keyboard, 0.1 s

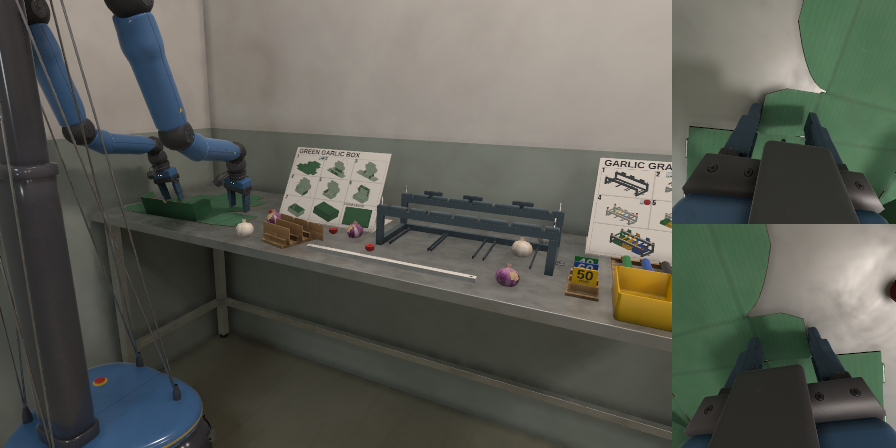R -367 410 1681, -4 96 28, 85 18 -49, 60. L -668 411 1824, 24 96 15, 92 -17 -35, 58. Base. Camera 435, 0 27 96, 100 -1 0

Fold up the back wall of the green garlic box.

R> a2 r6 j1 x2 L> d1 r6 s1 x2
